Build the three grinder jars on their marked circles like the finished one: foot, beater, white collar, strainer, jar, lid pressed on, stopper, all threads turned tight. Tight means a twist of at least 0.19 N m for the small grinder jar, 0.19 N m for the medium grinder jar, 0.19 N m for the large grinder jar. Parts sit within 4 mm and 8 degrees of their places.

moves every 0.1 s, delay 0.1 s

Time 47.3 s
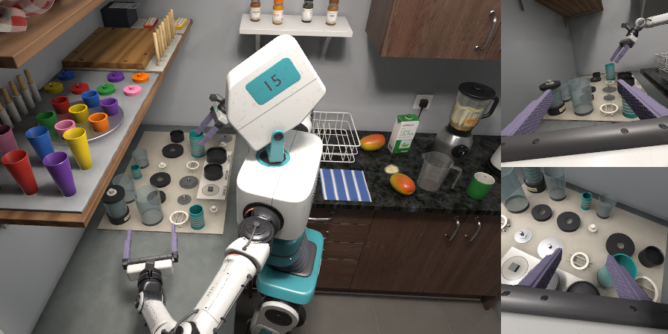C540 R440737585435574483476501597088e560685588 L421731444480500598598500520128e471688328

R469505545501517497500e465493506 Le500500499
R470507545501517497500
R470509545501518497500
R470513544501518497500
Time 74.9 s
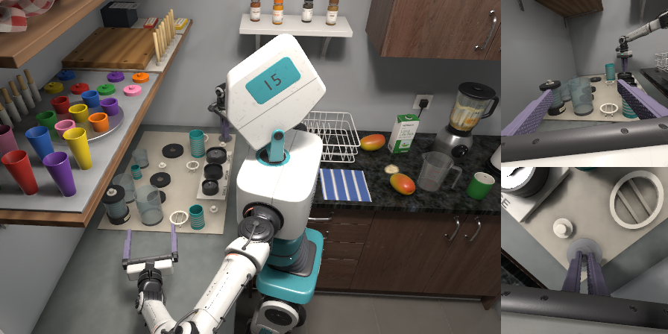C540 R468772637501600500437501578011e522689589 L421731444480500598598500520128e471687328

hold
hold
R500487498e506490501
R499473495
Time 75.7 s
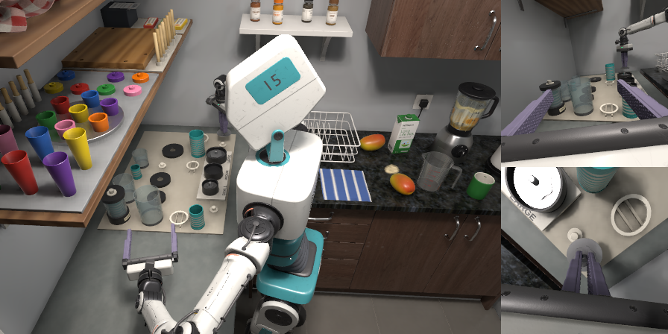C540 R467757628500600500437500578011e530682590 L421731444480500598598500520128e471688328

R494485453
R494489451
R494492449
R493494449
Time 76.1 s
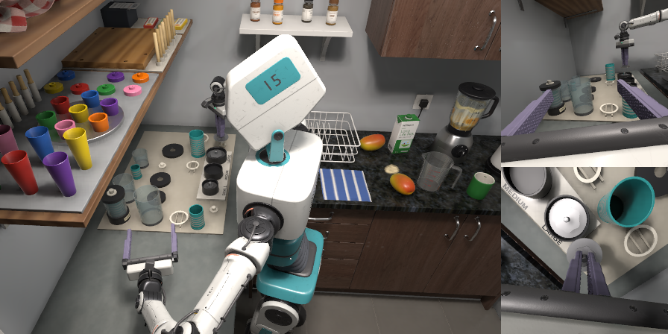C540 R464751607500600501437500578011e537681591 L421731444480500598598500520128e471688328

R493496449
R493498449e494494499
R494500449
R493501450
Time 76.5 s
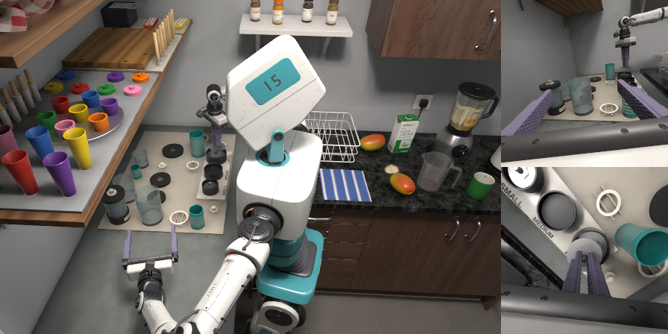C540 R462749585500600501437500578011e537679591 L421731444480500598598500520128e471688328

R494505451
R494509456
R496513467
R498516480
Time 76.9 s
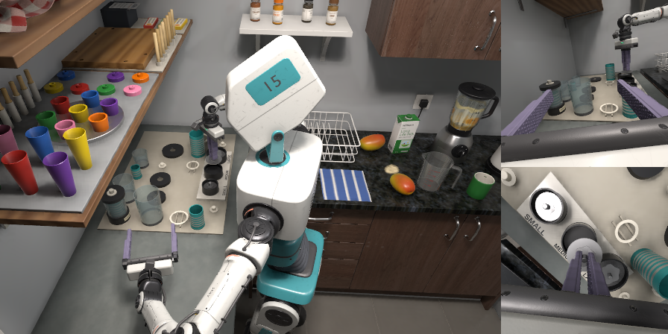C540 R460752564501600500437500578011e530678590 L421731444480500598598500520128e471688328

R499514491
R499508498
R500503500
hold
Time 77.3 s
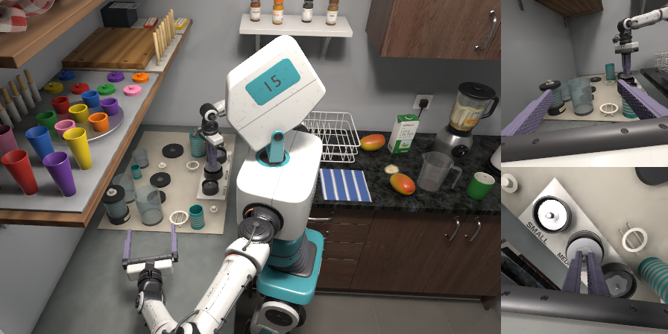C540 R459757561501600500437501578011e527680590 L421731444480500598598500520128e471688328

R500500500
hold
R500501500
R500506501
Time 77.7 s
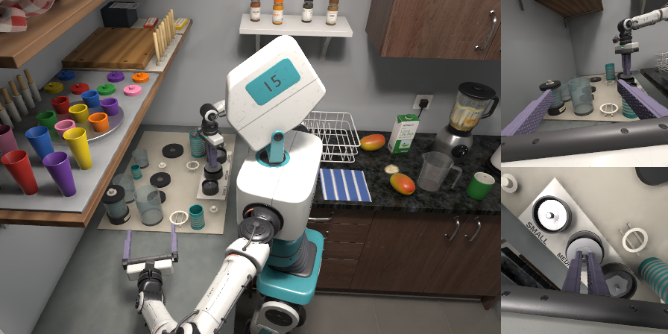C540 R459757561501600500437501578011e527680590 L421731444480500598598500520128e471688328

R500511501
R500513501
R500513500
R500510500
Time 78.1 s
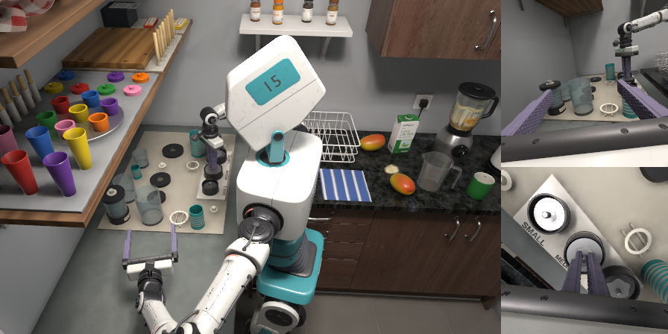C540 R459762561501600500437501578011e527681590 L421731444480500598598500520128e471688328

R500507500
hold
R500502500
hold
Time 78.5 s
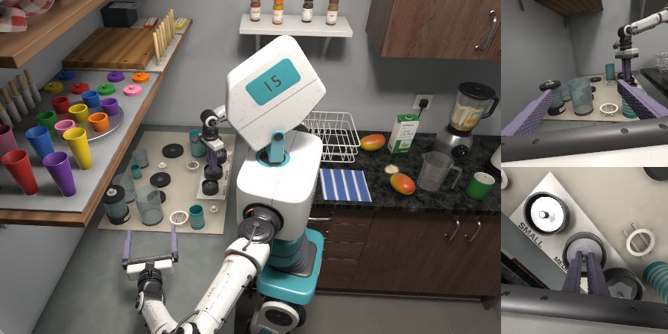C540 R459764561501600500437501578011e527682590 L421731444480500598598500520128e471688328

hold
R500501500500500500509
R500500500
hold
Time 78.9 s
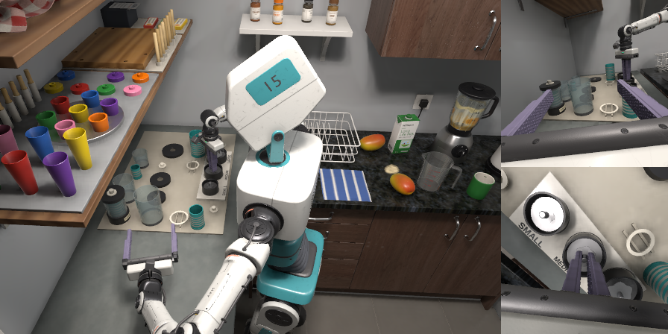C540 R459764561501600500437501578011e527682590 L421731444480500598598500520128e471688328

hold
hold
hold
hold
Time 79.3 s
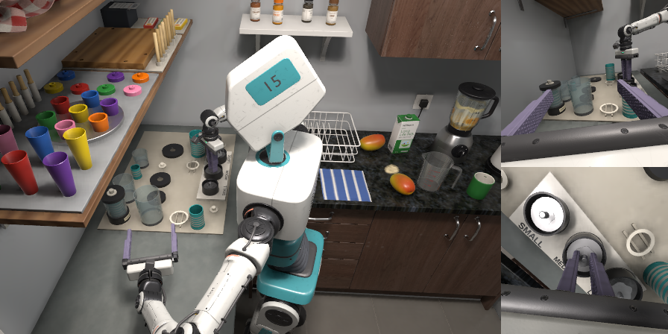C540 R459764561501600500437501578020e527682590 L421731444480500598598500520128e471688328

R500489500
R498479502
R488480508
R476487516500500500493e482492496
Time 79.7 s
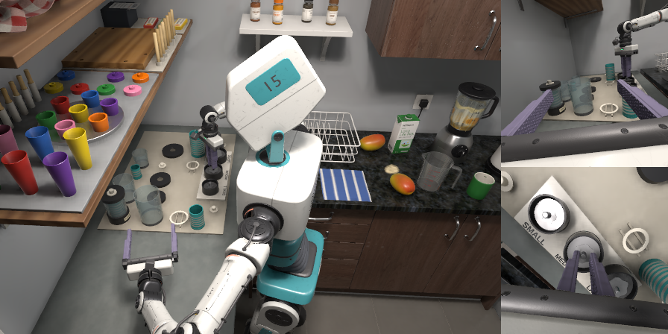C540 R458759562500600500437500578020e527681590 L421730444480500598598500520128e471688328

R466495523e474492494
R461502527
R461510526
R465517523
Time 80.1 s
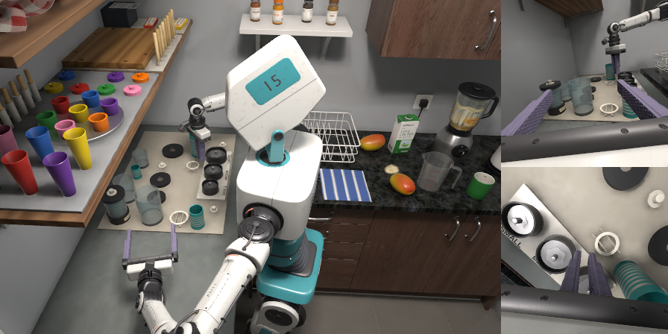C540 R443757572501600499437501578013e517678587 L421731444480500598598500520128e471688328

R476522516
R488522509
R496514504
R499505501
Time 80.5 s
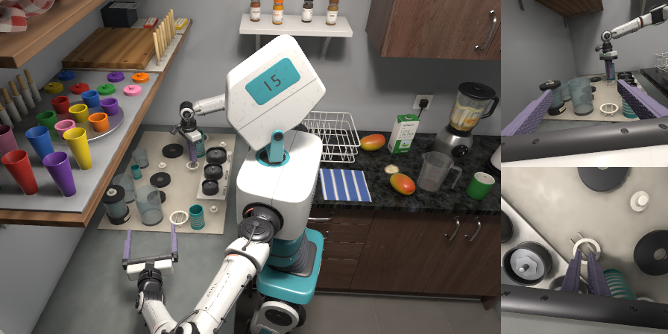C540 R434766578501600499437501578013e507682584 L421731444480500598598500520128e471688328

hold
hold
R500500500
R500501500
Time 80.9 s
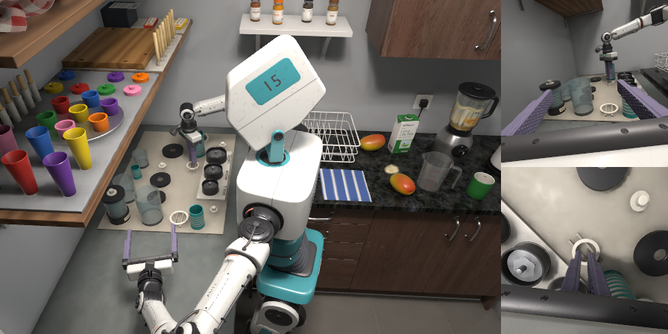C540 R434767578500600500437500578013e507683583 L421731444480500598598500520128e471688328

R498506500500499501500
R497511501501498501500
R498513501
R499512500
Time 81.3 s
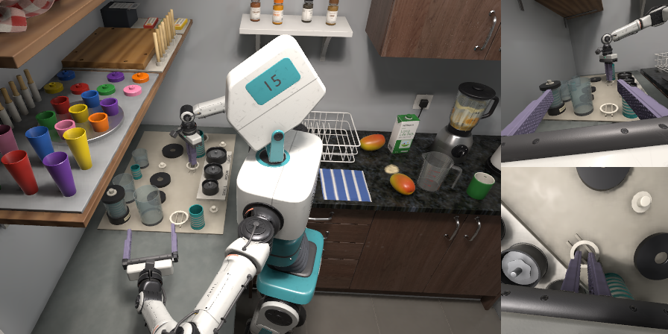C540 R433770578500600500436499577013e506684583 L421731444480500598598500520128e471688328

R500509500
R500506500500500500509
R500502500500501500500
R500500500500502500500
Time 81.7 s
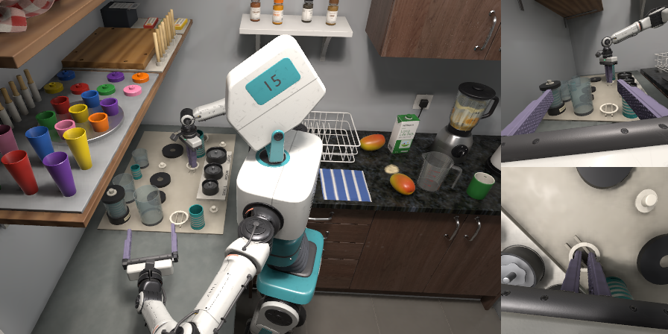C540 R433773578500600501436499577015e505685583 L421731444480500598598500520128e471688328

hold
hold
hold
hold
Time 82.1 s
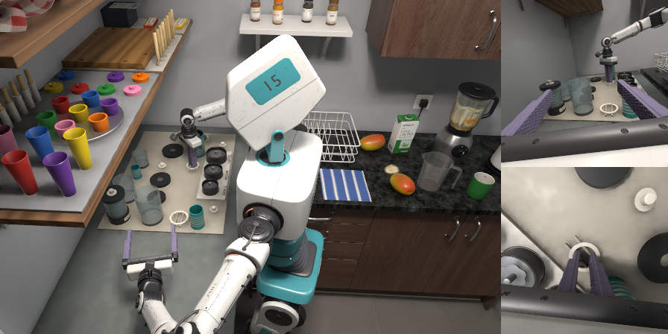C540 R433773578500600501437499578019e505686583 L421731444480500598598500520128e471688328

R501485499
R502470495
R508462485
R516463473
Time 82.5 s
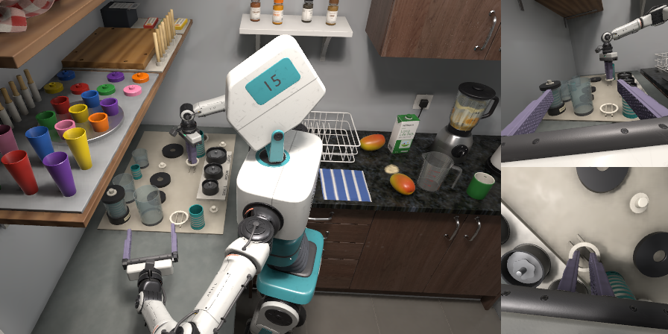C540 R434765576499600501437499578019e507683584 L421731444480500598598500520128e471688328

R521473463e515486505
R525485456e513490504
R527494453e510494503
R528500452
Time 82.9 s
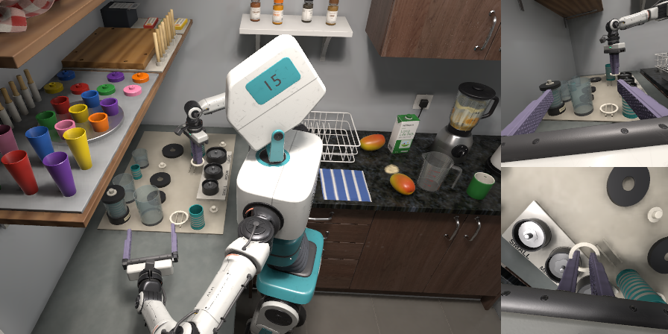C540 R444754559499600501437498578019e513677586 L421731444480500598598500520128e471688328

R527504453
R525506455
R520509464
R514511475
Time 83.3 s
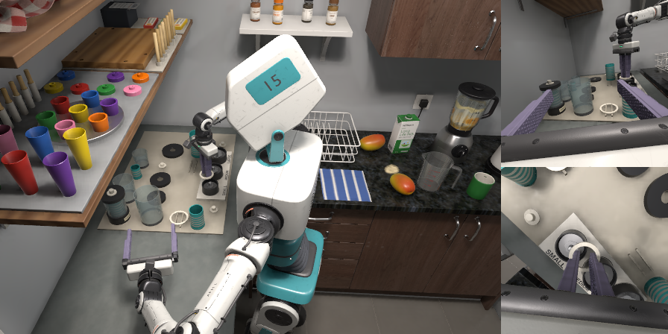C540 R456756539499600501437498578019e514677586 L421731444480500598598500520128e471688328

R507510487
R502508496
hold
hold
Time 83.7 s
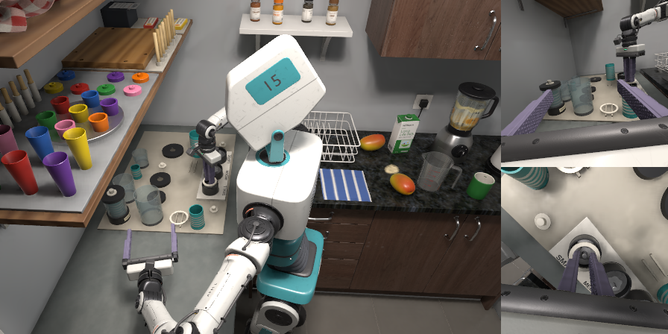C540 R458760535500600501437499578019e512678585 L421731444480500598598500520128e471688328

hold
R500504500
R500508500
R500509501
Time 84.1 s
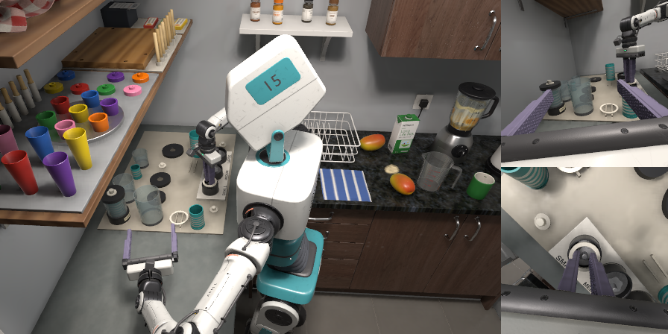C540 R458761535500600501437499578019e512679585 L421731444480500598598500520128e471688328

R500509501
R500507500
R500505500
R500503500
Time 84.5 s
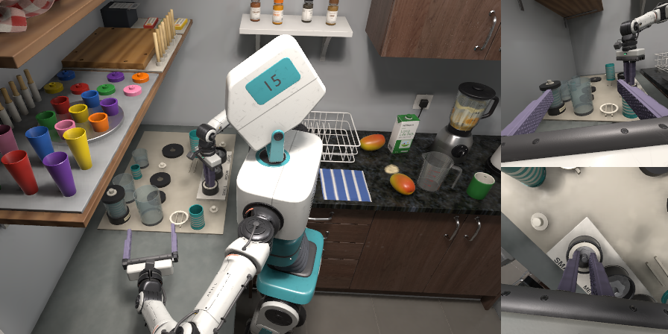C540 R458764535500600501437499578019e511680585 L421731444480500598598500520128e471688328

hold
R500501500
hold
R500501500500500500495
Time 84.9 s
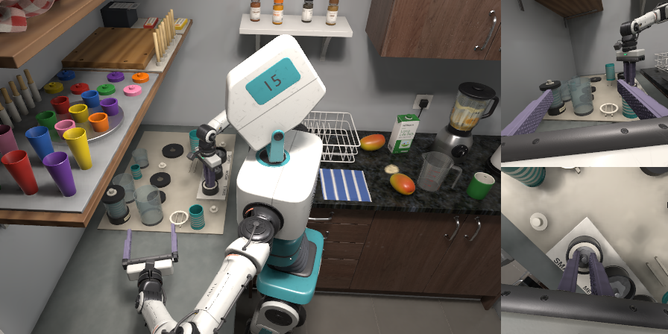C540 R458765535500600501437499578019e511680585 L421731444480500598598500520128e471688328

hold
R500500500
hold
hold
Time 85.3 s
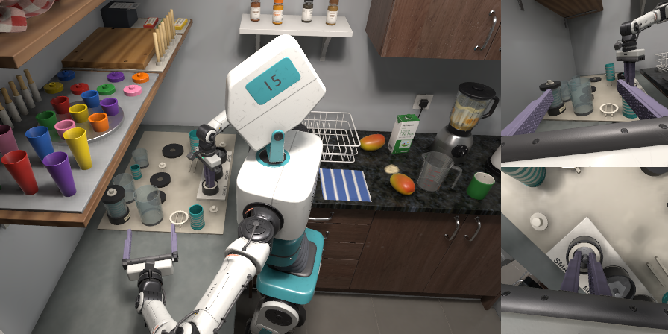C540 R458765535500600501437499578014e511680585 L421731444480500598598500520128e471688328

hold
hold
R500488500
R499477498e500489499
